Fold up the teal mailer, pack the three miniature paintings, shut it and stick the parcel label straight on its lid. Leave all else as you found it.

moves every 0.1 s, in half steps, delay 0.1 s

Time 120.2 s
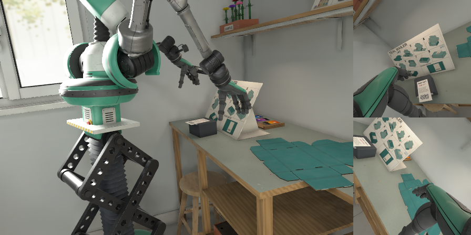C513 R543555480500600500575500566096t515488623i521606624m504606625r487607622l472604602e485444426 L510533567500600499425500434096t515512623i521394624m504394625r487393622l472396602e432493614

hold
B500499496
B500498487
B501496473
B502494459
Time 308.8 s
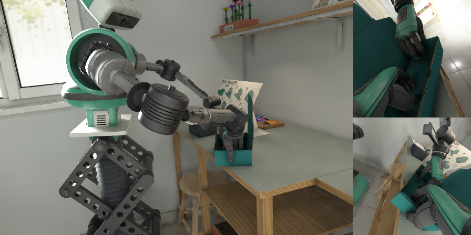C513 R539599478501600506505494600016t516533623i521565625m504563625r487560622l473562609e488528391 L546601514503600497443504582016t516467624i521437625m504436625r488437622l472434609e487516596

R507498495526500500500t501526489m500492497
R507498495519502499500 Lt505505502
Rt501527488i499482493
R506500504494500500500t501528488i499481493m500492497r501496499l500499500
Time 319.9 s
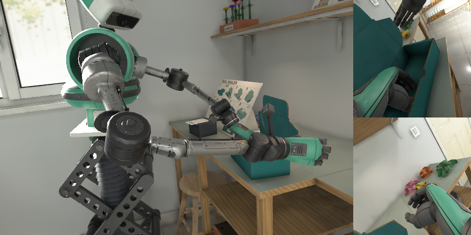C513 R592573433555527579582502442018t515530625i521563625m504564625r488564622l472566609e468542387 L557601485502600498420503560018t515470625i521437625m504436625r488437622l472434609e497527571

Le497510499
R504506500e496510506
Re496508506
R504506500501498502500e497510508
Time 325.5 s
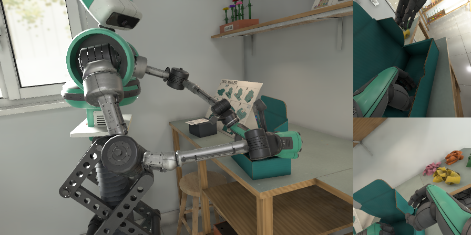C513 R569572440510543590599503487024t515527623i521565625m504566624r488567622l473568609e456556398 L558601485503600498420503560018t516469624i521437625m504436625r488437622l472434609e497526571

R428494482453498507500i500514501m500513501r500511500l500514500
R459498495471498503500r500507500l500508500
Rr500504500 Lt503501501
hold
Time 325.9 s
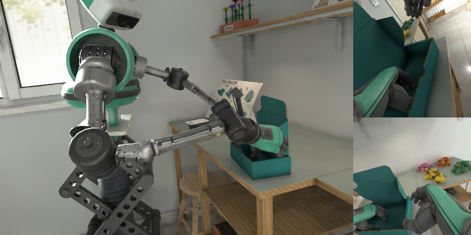C513 R559571437509562578599502487048t515515624i521578626m504579625r488578622l473582609e448549389 L557601486503600498420504560017t516469624i521437625m504436625r488437622l472434609e497526571

R506502498501498502500
Lt503501502
hold
hold
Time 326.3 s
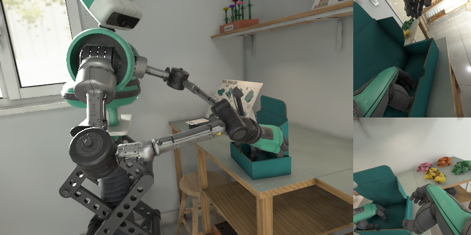C513 R559571437508562578599502488049t515514624i521579626m504579625r488580622l473582609e448549389 L557601485503600497420504560017t516469625i521437625m504436625r488437622l472434609e497526571

Lt503502501
R516506498506504498500t500502500i500499500m500499500r500498500l500498500
R543510493521512493500 Lt502502501
R568514491537518489500m499500500r500497500l500497500
R580516495542524487500t500508499i500495499m500498500
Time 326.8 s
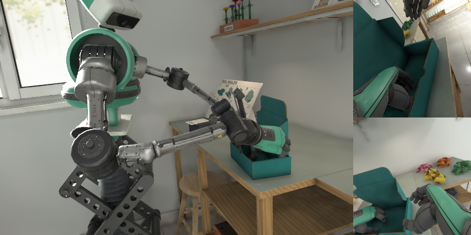C513 R564572437514555583599501483047t515516624i521578626m504578625r488578622l473580609e451554394 L557601485503600497420504560018t515469625i521437625m504436625r488437622l472434609e497526571

R579514502540526486500t500502500i500497500m500497500r500498500l500498500
R572512511536528487500t500506500i500496500 Lt503502500
R562508520528526490500t500498500i500501500
R545506531516516496500t500498500
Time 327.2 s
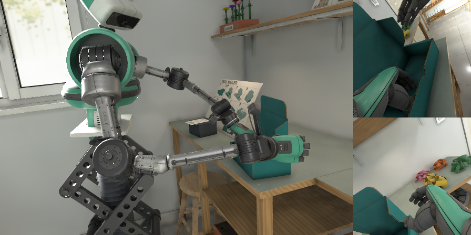C513 R577573438531532590595498468040t515520624i521574626m504576625r488576622l473578609e456561404 L557601485503600498420504560018t515469625i521437625m504436625r488437622l472434609e497526571

R527502539506504500500t500498500i500501500m500499500r500499500l500499500
R509502542500490500500
R501504543498480501500i500499500
R503504544498470501500
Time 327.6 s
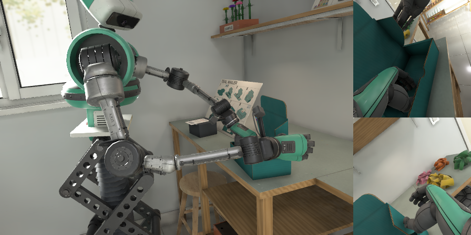C513 R583573446533525591594498466040t515519624i521575625m504574625r488575622l473577609e461563411 L557601485503600498420504560018t515470624i521437625m504436625r488437622l472434609e497526571

R508504544500466500500r500497500l500497500 Lt502502502
R511502541500468500500t500506500i500497500m500498500
R509502537498470501500t501514498i500493499m500496499r500495500l500495500
R509502531498474501500t502523494i499487497m500493498r500496500l500496500
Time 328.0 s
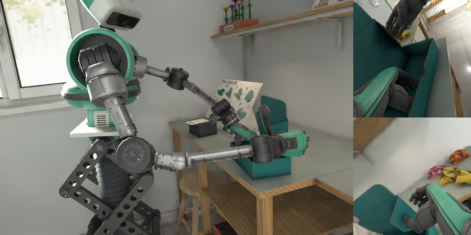C513 R582573454515525596599498485038t515521624i521574625m504574625r488573622l473575609e468561412 L557601485503600497420504560018t515470624i521437625m504436625r488437622l472434609e497526571

R509502527500478500500t502521494i499488497m500493498r500495500l500495500
R509504518500486500500t501510498i500493499m500496500 Lt503503501
R508504514500490500500t501506499i500492499m500496500r500495500l500495500
R506504510498492501500t501506499i500491498m500496500r500495500l500495500
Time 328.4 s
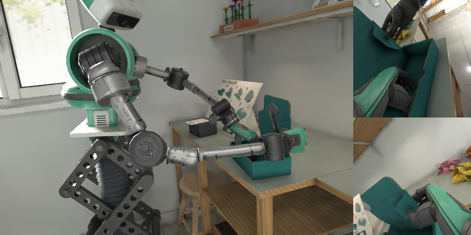C513 R583573459500525597600498500010t516540620i521564624m504566623r488567622l473569609e475559414 L557601485503600498420504560018t515470625i521437625m504436625r488437622l472434609e497526571

R506502510498492501500t501507498i500490498m500495500r500495500l500495500
R506502510500492500500t501509497i500491498m500495500r500496500l500496500
R507502512501492502500t501510496i500491497m500496499r500497500l500497500 Lt503502500
R504504516501494502500t502512496i499489497m500495499r500497500l500497500
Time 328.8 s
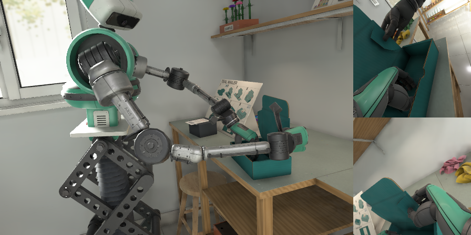C513 R583573461495526596600498506003t515543620i521559624m504561624r488561622l473563609e478557415 L558601485503600498420504560018t515470625i521437625m504436625r488437622l472434609e497526571

R502504516498496501500t502513495r500495498
Rt503514494i499488496m500495498r500494498
R499504509500498500500t503517493i500487495m501493498l500497499 Lt505503502
Rt504518492i500486495
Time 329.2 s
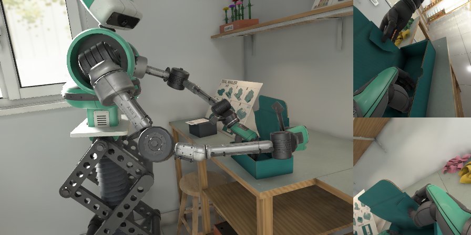C513 R584573462492526596600498509001t514543621i520558624m504560624r487561622l473562610e480557416 L558601485503600498420503560018t513470623i521437625m504436625r488437622l472434609e497526571

Rr501494498
Rm500493497 Lt506503502
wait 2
Lt507503501
hold
R500504506t504517492i499488495
R502504506499500503500t503514494i499490496m500495498r501495498
Rt501506498i500496499m500498499r500498499l500499500 Lt507503502
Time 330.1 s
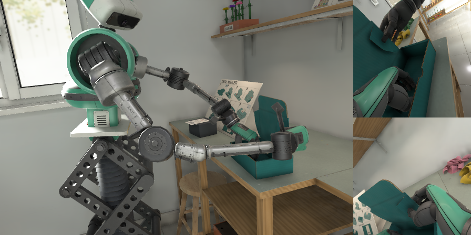C513 R583573462492526596600497509001t515542621i521558624m504559624r487560622l472562609e481556416 L558601485503600498420504560018t514469624i521437625m504436625r488437622l472434609e497526571

R503504503499502503500t500499500i501500500m500501500r500501500l500501500
R503504501t500499500i501501500m500501500l500502500 Lt507503502
R504504498i500499500l500501500 Lt508504501
R498504479501508502500i499500500r500501500
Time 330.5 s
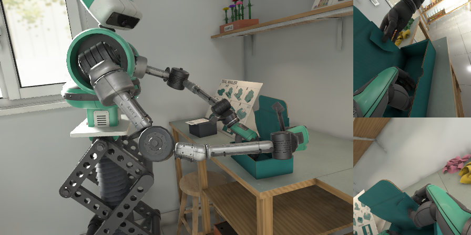C513 R584573462492526596600498509005t514540621i521559625m504561625r487561622l473563609e481556416 L558601486503600498420504560017t515469625i521437625m504436625r488437622l472434609e497526571

R489504457501516502500t500499500i500501500m500501500r500502500l500501500
R477504434498522501500t500490501i500508500m500508500r500509499l499507500
R471502423494520500500t501492502i500505500m500503500r500503499l500503500
R458502420486518502500t501488502i500510500m500507500r500506499l500507500 L494532500t506505502
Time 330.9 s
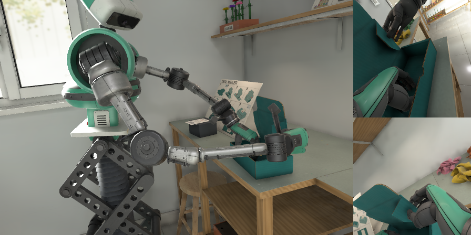C513 R581573454502527596600498498017t514534622i521566625m504567625r487568622l472567610e471559411 L558601486503600498420504560017t516469624i521437625m504436625r488437622l472434609e497526571

R449502424479516502500t501494501i500504500m500502500r500501500l500502500 L494530500
R428500447465512504500t500491501i500507500m500507500r500505500l500507500 L496516502t505505502
R410498477453504507500t500497500i500501500m500501500r500501500l500502500 L499494503
R421498509450490499500t500494500i500503500m500504500r500504500l500505500e438454428 L503464503499498498500
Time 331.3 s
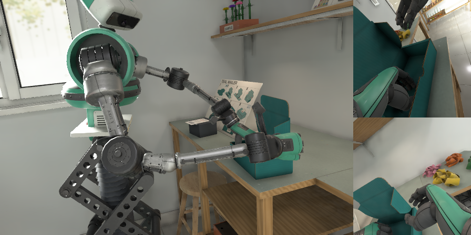C513 R569573440511545589599499488033t515524624i521572625m504572625r487572622l472573610e453556397 L558601486502600498420503560017t516468625i521437625m504436625r488437622l472434609e497526572

R449502528455474491500t500498500i500499500m500500501r500501500l500501500 L507432506499496498500
R471506540459462485500m500500501 L504416514496494500500t496498499
R478508541460460482500t500502500i500499500m500498500r500498500 L497420523490494502500t495497498
R479508539460460482500t500503500r500497500l500498500 L478436546475494508500t495497499e474476578
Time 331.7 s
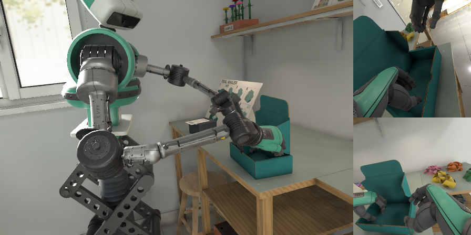C513 R558575445501570572599491507036t515521624i521572625m504573626r487573622l472575610e452550390 L558588487503600496418505557021t518472626i521437625m504436625r488437622l472434609e497520578

R477508538461460484500t501509499i500496500m500497499r500496500l500496500 L460452571460494514500e447486608
R477508540461460484500t500502500i500497500m500497499l500498500 L465470584453488511500t499499500e429502612
R478506541460462482500t500505499r500496500l500496500 L489478578452480505500
R488512548458464483500t499498500r500499500l500499500 L510484572454472499500
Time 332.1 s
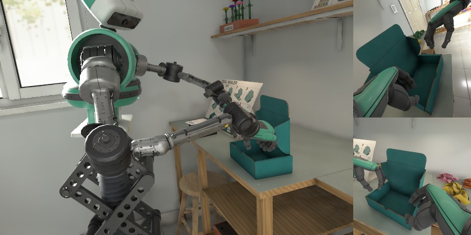C513 R554577452494587549591485538027t515527624i521569625m504569625r487569622l473572610e458547388 L553579500499596471414514549018t515470625i521437625m504436625r488437622l472434609e485520598

R502518553456468483500t500499500m500501500r500496500l500496500 L521486567456468499500
R520522563454474482500t501508499i500495499m500498500 L523486566456466499500
R528524568451478481500t500501501i500497501m500497501l500496500 L523488566455466497500
R529524555462484486500t500502501i500497501m500496501 L522492554459462500500
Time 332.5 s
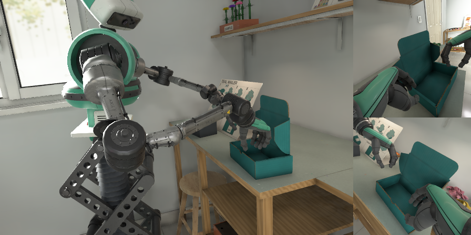C513 R555581462497598519579491560022t516530623i521567625m504568625r487565622l473568610e470548394 L557575512509582444406526523018t515470625i521437625m504436625r488437622l472434609e472526607

R527526530477488492500i500501500m500500501r500499500 L524496538465458504500
R524530512490492498500t501511497i500494498m500497499 L527498523470454506500
R522532506493494499500t500502499i500497499m500498499 L530498520471452508500
R515534505495496498500t500507498i500494499m500496499 L530498520471452508500
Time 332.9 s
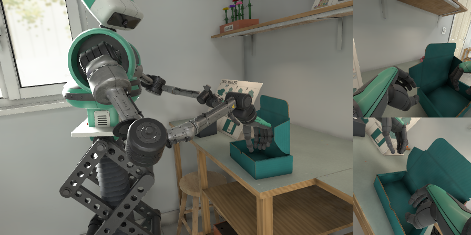C513 R560586467501600504574497567018t516532624i521565625m504566626r487564622l473566610e476549399 L562573519523569432404526494018t515470625i521437625m504436625r488437622l472434609e463537605

R509534505t501510497i500493499m500496499 L529498523470452506500
R503538503500500500500t501512496i500493498 L526500522470450506500
R500538500t499491503i500505502m500501501 L526500522471450508500
R499540498i500507502 L527498519469450509500
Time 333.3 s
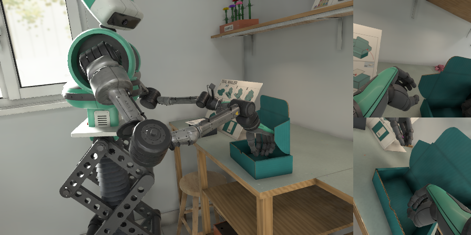C513 R562593468501600501573498569000t517543620i521556623m504561624r487564622l473566610e477550402 L568572524543557430410516459018t515470625i521437625m504436625r488437622l472434609e455553595

R499538498t499488503 L529498518471452508500
R500526500 L520500511478466505500
R500512500 L509502505
L503502501498494501500
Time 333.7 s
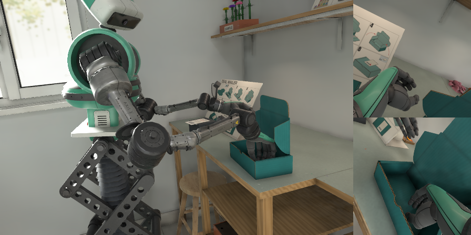C513 R562601468501600501573498569018t515530624i521563625m504563625r487564622l473566610e476552403 L574571528561546435427501432018t515470625i521437625m504436625r488437622l472434609e452564579

hold
L499500498
hold
hold
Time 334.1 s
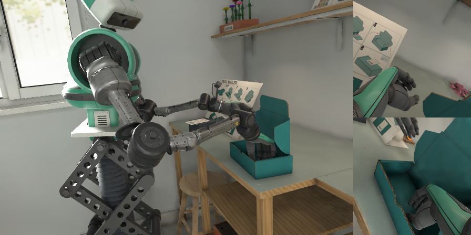C513 R562601468501600501573498569018t515530624i521563625m504563625r487564622l473566610e476552403 L574572528562546437428501431018t515470625i521437625m504436625r488437622l472434609e452564579

hold
R498496501
R496494500
R496496500 L499498498
hold
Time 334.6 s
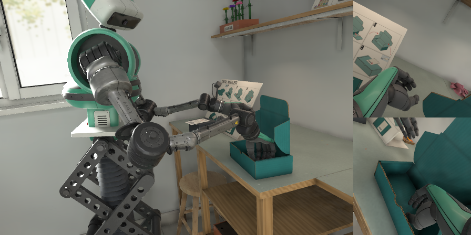C513 R561600468501600501573498569018t515530624i521563625m504563625r487564622l473566610e475552402 L574572528562546437428501431018t515470625i521437625m504436625r488437622l472434609e452564578

hold
hold
R501506502500498500500 L506500500495494493500
R503514501500494500500 L513502499488488488500
R503520501500494500500 L514504498485484485500
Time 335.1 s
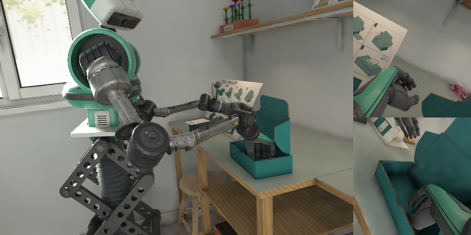C513 R562602468501600501572498570018t515530624i521563625m504563625r487564622l473566610e475552403 L576571528566542437431501428018t515470625i521437625m504436625r488437622l472434609e451566575

R504520500500494500500 L516502498484484483500e486520441
R503522501500494500500 L516502498484484483500e490514444
R502526499500494500500 L516504496487484484500t500501500i500499500r500499500l500499500e494510448
R500528500t499502500 L509504481492488490500e500506463
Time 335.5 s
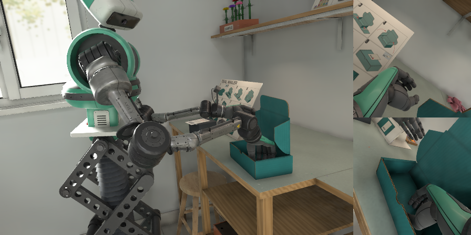C513 R562603468502600502569498573020t516528624i521563625m504563625r487564622l473566610e476552404 L579571527576527441439501421018t515470625i521437625m504436625r488436622l472434609e448569564

L503504466t500502500i500498500m500498500r500497500l500498500e506504482
L491502463t500503500i500497500m500497500l500497500e502502504
R499528498500498500500t498503501 L479502470t500503500i500498500m500498500l500498500e493500514
Rt498504501 L473502472500504500500t500511501i500496500m500496500r500496500l500496500e486500514
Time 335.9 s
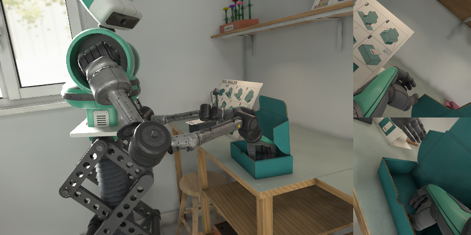C513 R563603469501600501568498573020t515528624i521563625m504563625r487564622l473566610e477552404 L577571522578525443441501419017t515466623i521434625m504434625r488434622l472431609e449569562

L477502471500508500500i500498500m500498500r500498500l500498500e487500510
R497528497t500504500 L483502470500514500500t501517501i500495500m500495500r500495500l500495500e493500516
L491502467500520500500i500498500m500499500r500499500l500499500e503494529
L501502461501530502500t501517501i500495500m500495500r500495500l501495500
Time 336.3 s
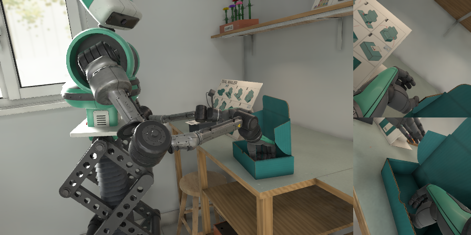C513 R563603468502600501568498573017t514531625i521563625m504563625r487564622l473566610e477552404 L572571516574525437435501424033t514477624i521430625m504430625r488429622l472427609e447569567

Rt501502499 L509502459501538502500t501512501i500498500m500497500r500497500l501497500
L515502457501542502500t502510501i500497500m500496500r500496500l500497500
Rt501502499 L519504457500542500500t502506500i500499500m500499500r500500499l500500499
L523502462501538502500t501502500
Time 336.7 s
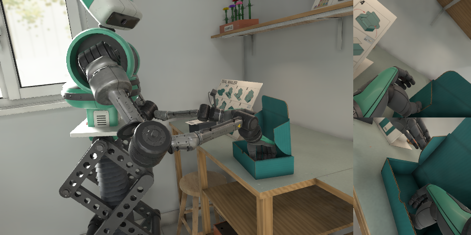C513 R563603468502600501568498573018t514531624i521563625m504563625r487564622l473566610e477552404 L573571508557525422419501442045t515487625i521427625m504426625r488426622l473424609e453565574

Rt502502500 L521502467501534502500t500498500i500503500m500503500r500503500l500502500
L520502475503526501500t499494500m500504500l500502500
L515504479501520502500t499491500i500502500m500505500r500504500l500505500
Rt502501501 L513502479501516502500t500495500m500501500r500505500l500505500
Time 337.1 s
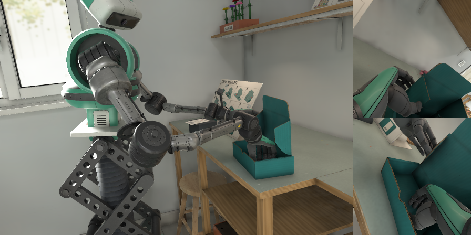C513 R563603468502600501568498573017t514531624i521563625m504563625r487564622l473566610e477552404 L576572501538525411408501461040t515484625i521428626m504428626r488429622l473427609e467555583

L512502482500512500500t501488498i500506498m500503498r500502500l500504500
L510502483500510500500t501491499i500505499m500502499
R496528500501500502500 L508502484500508500500t501490498i500506499m500504499r500503499l500503500
L509500490501506502500t501491499i500506500m500504500r500503499l500503500
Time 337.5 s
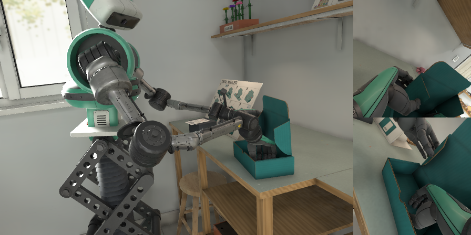C513 R563603468502600501568498573017t514531624i521563625m504563625r487564622l473566610e477552404 L577572499532525409405502468032t515478624i521432625m504430625r487428622l472431609e471552584

Rt503501501 L508500492501506502500t501491498i500506499m500505499l500503500
L506502493501506502500t501491498i500507498m500505499l500503500
Rt503500501 L508502492500506500500t501491498i499508498m500506499r500502500l500503500
L507502491500506500500t500492498l500501500
